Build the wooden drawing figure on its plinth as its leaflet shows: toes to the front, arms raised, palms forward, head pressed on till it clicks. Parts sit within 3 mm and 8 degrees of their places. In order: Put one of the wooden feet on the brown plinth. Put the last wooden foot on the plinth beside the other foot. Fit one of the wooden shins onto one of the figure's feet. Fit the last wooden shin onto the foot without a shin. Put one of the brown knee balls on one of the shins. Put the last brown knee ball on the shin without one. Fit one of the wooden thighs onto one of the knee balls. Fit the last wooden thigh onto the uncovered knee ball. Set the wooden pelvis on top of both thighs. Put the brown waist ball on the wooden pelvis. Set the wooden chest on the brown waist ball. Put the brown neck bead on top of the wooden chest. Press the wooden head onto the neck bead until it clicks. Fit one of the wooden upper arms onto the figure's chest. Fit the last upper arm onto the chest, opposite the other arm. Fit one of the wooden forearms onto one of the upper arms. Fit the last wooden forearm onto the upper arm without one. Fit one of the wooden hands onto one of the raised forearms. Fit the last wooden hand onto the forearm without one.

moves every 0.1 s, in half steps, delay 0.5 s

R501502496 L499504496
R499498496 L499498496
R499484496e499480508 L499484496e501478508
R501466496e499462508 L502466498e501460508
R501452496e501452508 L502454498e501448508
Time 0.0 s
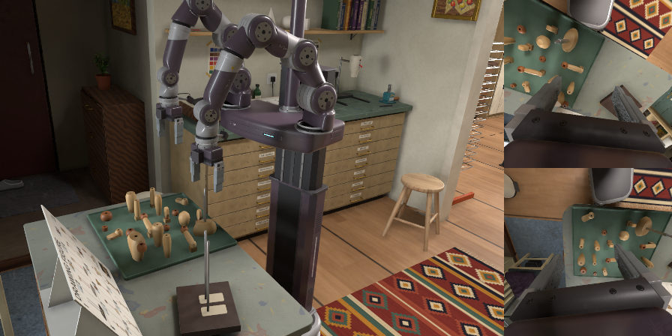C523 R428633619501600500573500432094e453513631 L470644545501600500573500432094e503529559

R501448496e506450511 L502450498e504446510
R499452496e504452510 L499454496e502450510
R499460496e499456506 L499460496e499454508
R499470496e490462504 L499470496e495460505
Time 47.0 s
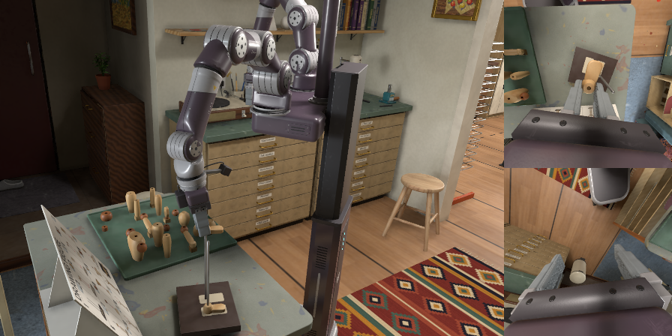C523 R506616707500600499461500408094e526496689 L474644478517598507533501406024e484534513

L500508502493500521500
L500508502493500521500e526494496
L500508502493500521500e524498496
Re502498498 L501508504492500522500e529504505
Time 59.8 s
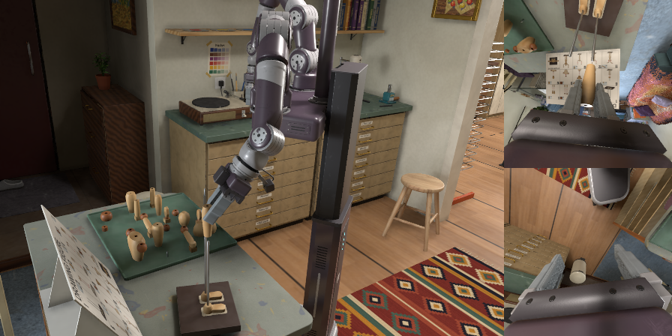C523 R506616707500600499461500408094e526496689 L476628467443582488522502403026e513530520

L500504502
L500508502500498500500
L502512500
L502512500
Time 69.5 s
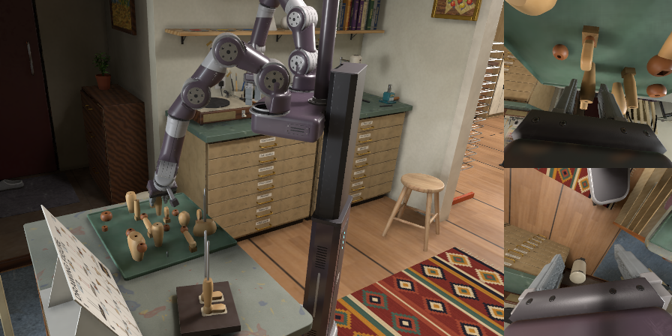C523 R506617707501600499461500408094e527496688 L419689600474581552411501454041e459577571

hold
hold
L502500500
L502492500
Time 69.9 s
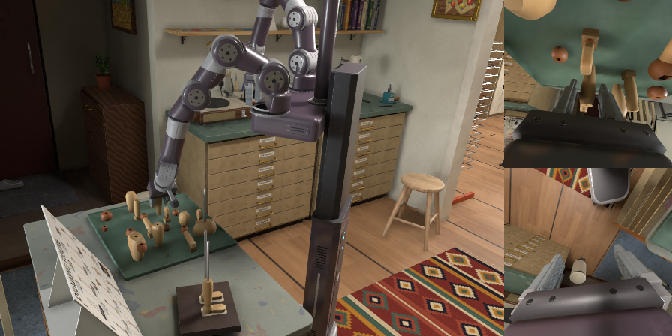C523 R506617707501600499461500408094e527496688 L419689600473581552411501454041e459578571

L502484500
L500472500
L502464500
L502462500
L502468500
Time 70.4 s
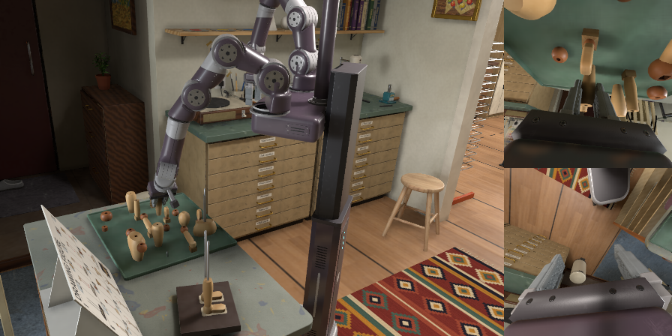C523 R506617707501600499461500408094e527496688 L419689600474581552411501454026e459578571

L500480502
L502492502
hold
hold
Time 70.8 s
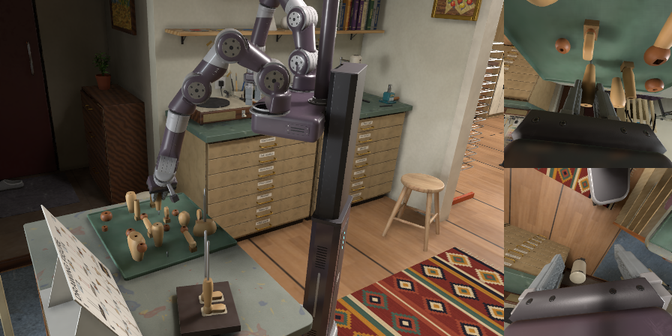C523 R506617707501600499461500408094e527496688 L419683600473581551411500454026e459573571

L504476497
L506452489500496500500
Re500498498 L520444460500486500500e517434479
L535450429500474500500
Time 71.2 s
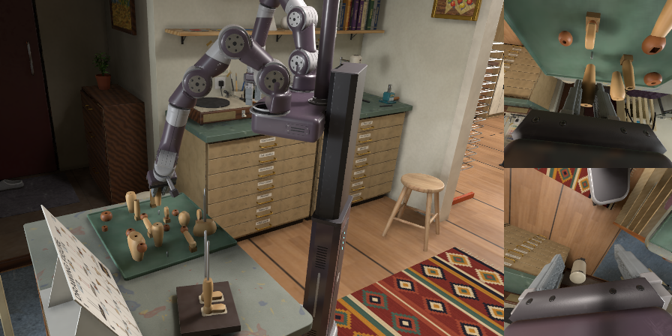C523 R506617707501600499461500408094e527496688 L419679600474581552411501454025e460568572

L541456408500468500500
Re502498500 L544460401500466498500e540448449
Re504498497 L544462401500464498500e536448447
Re506498497 L544464401500462498500e535448445
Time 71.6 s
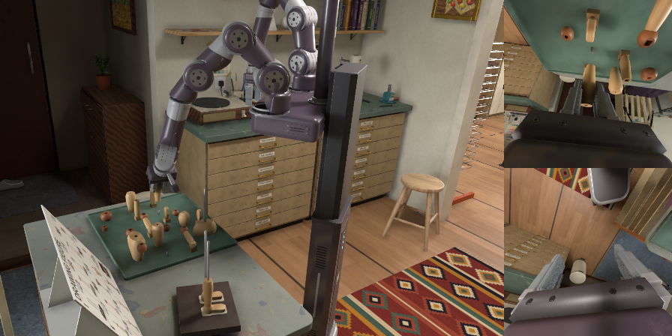C523 R505617707501600499461500408094e527496688 L419674599473581551412500453025e461563571

Re506500497 L544464399500464500500e540452447
L546462399498464500500
L546464399498464498500
L546464399500462498500
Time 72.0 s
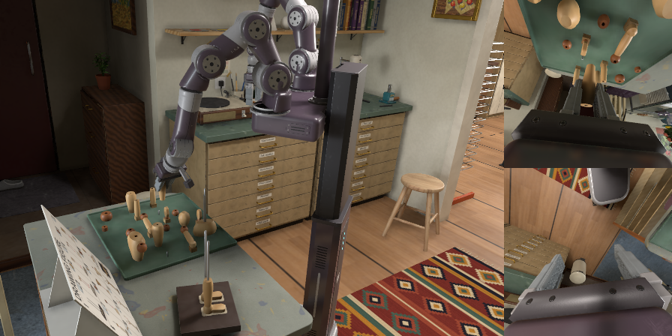C523 R506616707501600499461499408094e527496688 L428663579461581543426501433025e469552562

L546462399500462498500
L546462399500464500500
L548462399500464500500
L547464397500462498500
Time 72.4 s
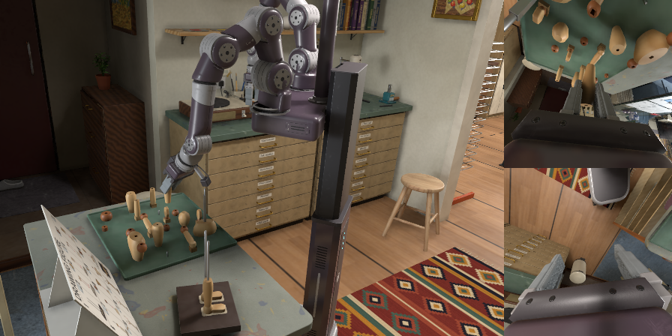C523 R506617707501600499461500408094e527496688 L437654559451581532446500416025e478542551

L547462397500462498500
L548462399500464498500
L548462399498464498500
L548462399498462498500
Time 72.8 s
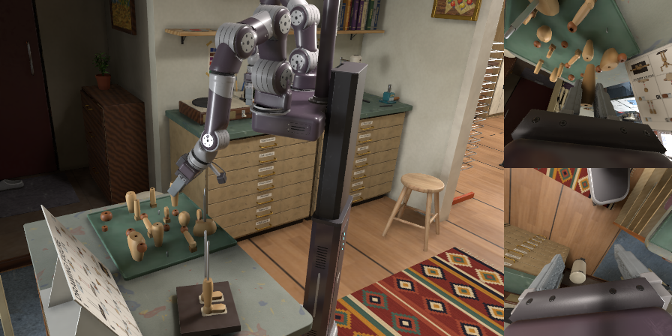C523 R506617707501600499461500408094e527496688 L444647541445581520466501406025e489534543

L550462398500462500500
L550460398500462500500
Re496494503 L550462398500464500500e517482495
L546464401500464498500
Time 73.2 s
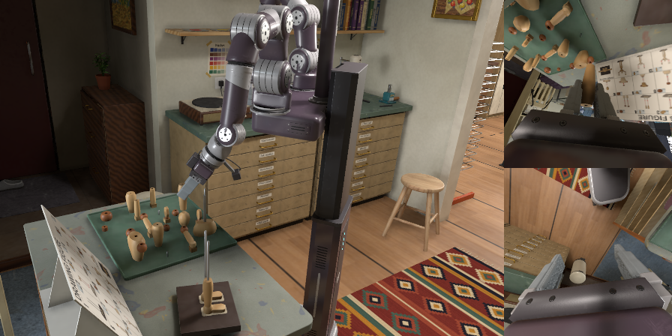C523 R506616707500600499461500408094e527496688 L455638517442581504495501400025e498527537

L544472411498468498500
L536486427498472498500
L523500456498482500500
L511510480
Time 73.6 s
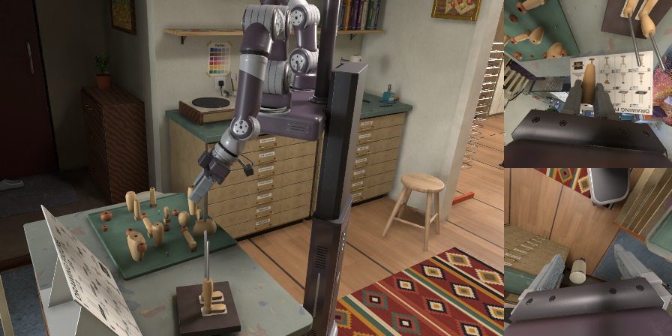C523 R506616707500600499461500408094e527496688 L465630496443582489521502402025e505522534

L505512493
L502510498500498500500
L502508500
hold
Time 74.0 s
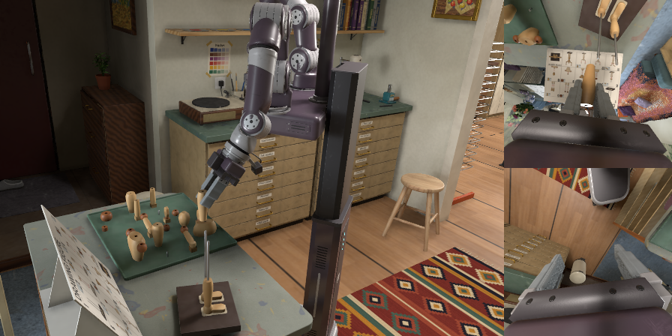C523 R506616707500600499461499408094e526496689 L473625480447582478541501409025e510520531

hold
hold
hold
L500502502
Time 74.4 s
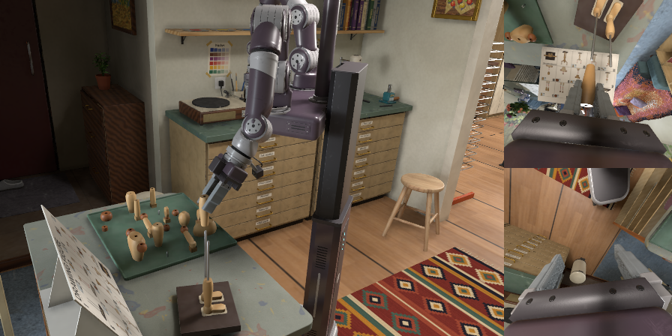C523 R506616707500600499461500408094e526496689 L474627478448582476543501410025e510522529

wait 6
L499502504
hold
L500500502
hold
hold
L500506502
L502510502
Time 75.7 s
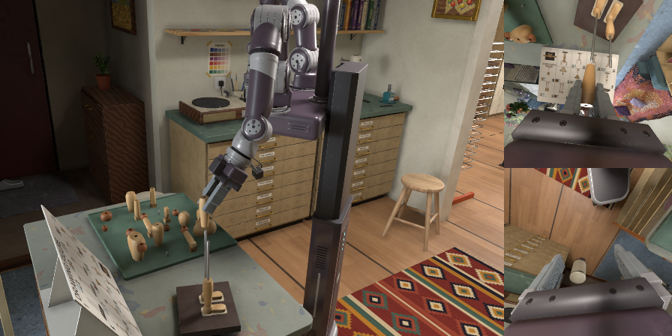C523 R506616707500600499461500408094e526496689 L474628478448582476543501410025e510523529

L502512502
L502512502
L500512502
L500510502
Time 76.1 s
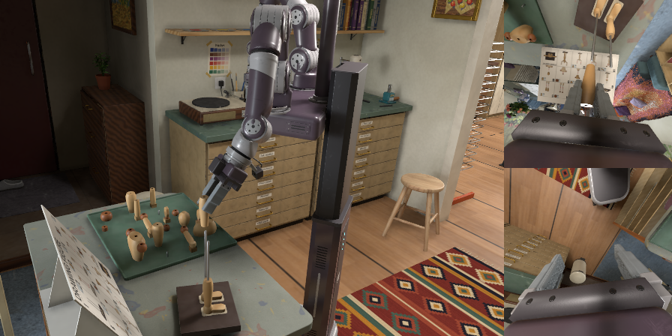C523 R506616707500600499461500408094e526496689 L474627478448582476543501410025e510523529

L500512502
L502512502
L502512502
L500512502
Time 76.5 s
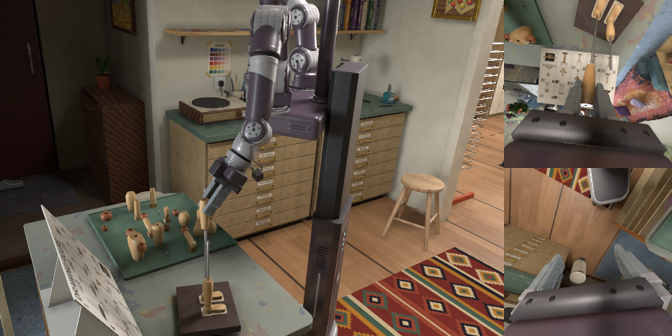C523 R506616707500600499461500408094e526496689 L474630478448582476543501410025e510524529

hold
hold
hold
L500526502
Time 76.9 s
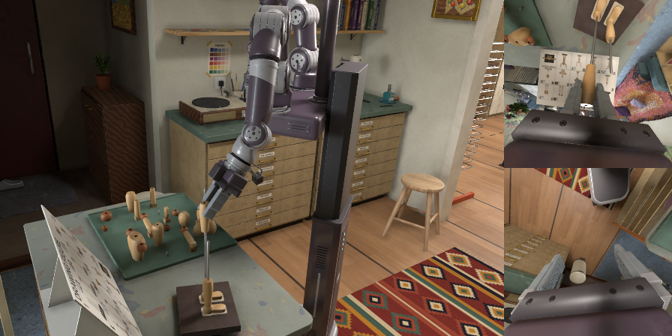C523 R506616707500600499461500408094e526496689 L474632478448582476543501410025e510526528

L500552502
L500568500
L500572500
L500574500
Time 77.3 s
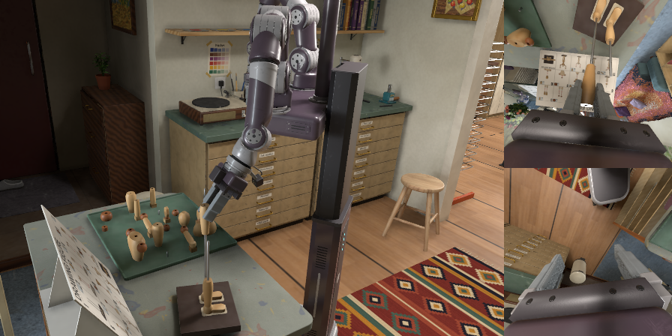C523 R506616707500600499461500408094e526496689 L474633478448582476543501410025e510527528

L500574500
L500574502
L500574500
L500574500500500498500
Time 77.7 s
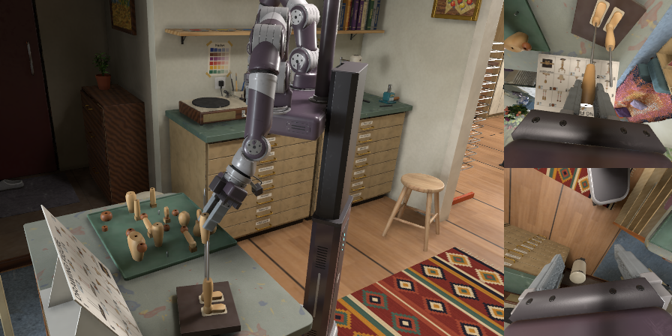C523 R506616707500600499461499408094e526496689 L474641478448582476543501410025e510535525

L500572500
L500572500
L500570500
L500556500e498544490
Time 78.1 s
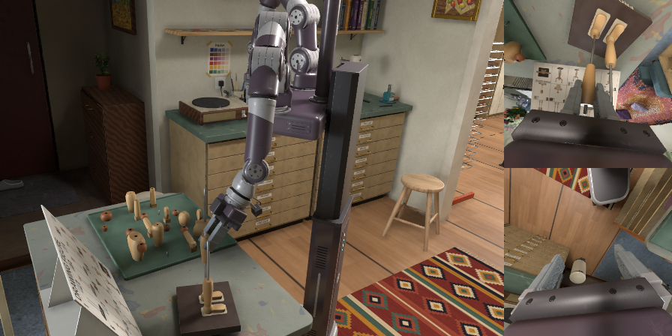C523 R506616707500600499461499408094e526496689 L474657478447582477542502409025e509548522

Re503500495 L500540500e499530494
L500522500e499516496
hold
hold
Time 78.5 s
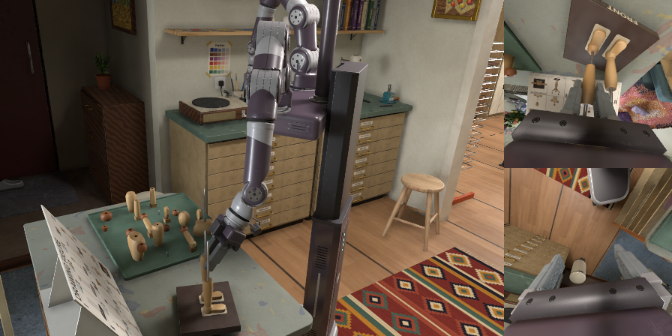C523 R506616707500600499461499408094e526496689 L474672478447582477542502409025e509562520

hold
L500504502500500500510
L500504502500500500509
hold
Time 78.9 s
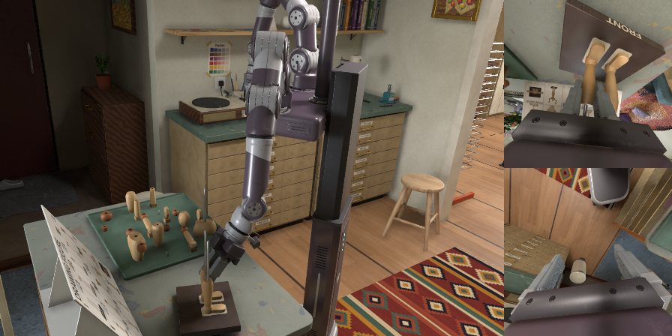C523 R506616707500600499461500408094e527496688 L474680478447582477542501409026e509570519

hold
hold
hold
hold
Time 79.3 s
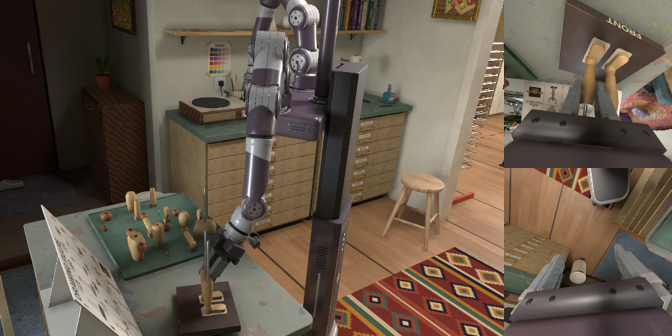C523 R506616707500600499461500408094e527496688 L474680478447582476542501409036e509570519

L520490509
L540476520
L552464532500502500500
L550458542500506498500
L522454557501516496500
L486452571501526496506
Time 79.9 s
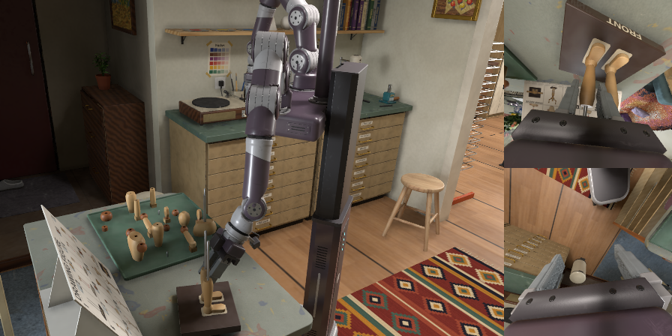C523 R506616707500600499461500408094e527496688 L474680478447582477542501409034e509570519

L450460577503534495500
L427468581503538493500
Re500498498 L417474583503540493500e440456516
Re502496500 L419478585501540494500e437460513
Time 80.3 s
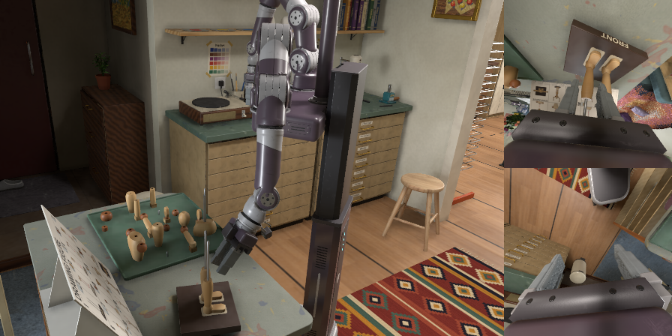C523 R506616707500600499461500408094e527496688 L483673484448582477541501409034e515562522

L423486586501540494500
L426492592501540496500
L431500595501540496500
L433506595501540494500
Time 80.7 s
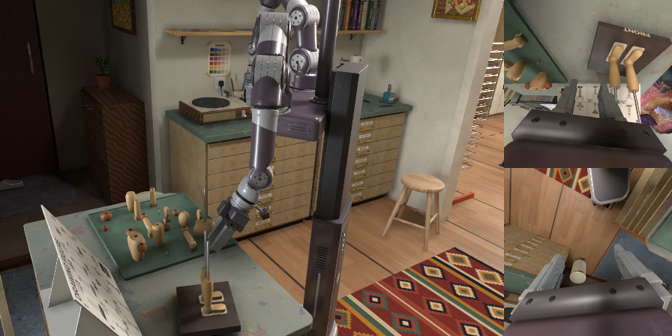C523 R506616707500600499461500408094e527496688 L476664499448584489521500402040e510551527

L437516598501540494500
L442526599499540494500
L446534598499540496500
L450540600497540496500e436528541
